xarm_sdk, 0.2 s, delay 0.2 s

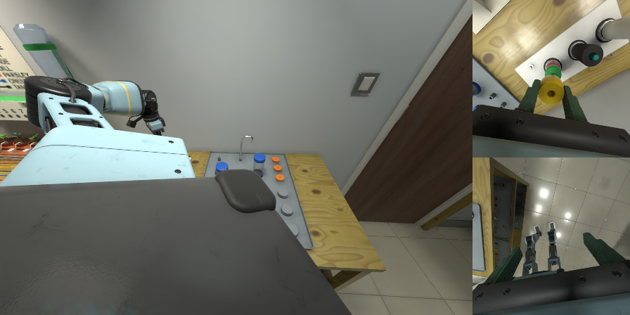R 325 -167 348, 0 0 -100, 0 -100 0, 110. L 40 812 180, 1 0 -100, -27 96 0, 39. Base. Head 66 39. Camera 115 79 607, 32 71 -63, 91 -41 0
right.set_servo_cartesian([325.3, -167.4, 348.2, -179.9, -0.2, 0.0])
right.set_gripper_position(850)
left.set_servo_cartesian([39.6, 812.1, 179.8, -179.8, 0.5, -164.6])
left.set_gripper_position(304)
base.move(0.0, 0.0, 0.0)
head.move(66.0, 39.3)

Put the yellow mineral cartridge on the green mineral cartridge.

right.set_servo_cartesian([325.1, -167.9, 348.2, -179.9, -0.2, 0.0])
left.set_servo_cartesian([39.8, 816.9, 170.1, -179.8, 0.5, -164.5])
left.set_gripper_position(258)
base.move(-0.2, 0.0, 0.0)
